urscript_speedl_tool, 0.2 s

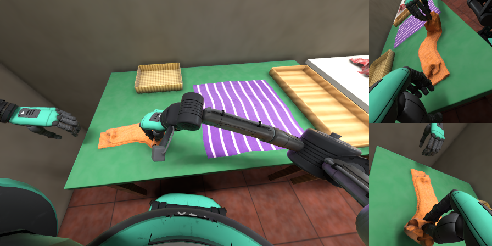R -107 381 207, -9 99 4, -90 -10 43, 0, tips 16 40 125, 22 50 126, 7 51 126, -12 47 122, -28 48 109. L -449 398 231, 3 100 1, -96 3 -27, 43, tips 15 -18 124, 21 -76 125, 4 -76 125, -13 -76 122, -27 -79 109. Base. Head 5 47. Camera 475, -1 82 58, 100 1 0

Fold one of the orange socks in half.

speedl(in_tool([0.027, 0.210, -0.059, -0.06, 0.07, -0.49]), a=5) # right
rq_move(255) # right
set_thumb([0.000, 0.000, 0.000]) # right
set_index([0.000, 0.000, 0.000]) # right
set_middle([0.000, 0.000, 0.000]) # right
set_ring([0.000, 0.000, 0.000]) # right
set_little([0.000, 0.000, 0.000]) # right
speedl(in_tool([0.002, 0.038, 0.000, 0.00, 0.00, 0.00]), a=5) # left
rq_move(141) # left
set_thumb([0.000, 0.000, 0.000]) # left
set_index([0.000, 0.000, 0.000]) # left
set_middle([0.000, 0.000, 0.000]) # left
set_ring([0.000, 0.000, 0.000]) # left
set_little([0.000, 0.000, 0.000]) # left
set_base([0.000, 0.000, 0.00])
set_head([0.00, 0.00])
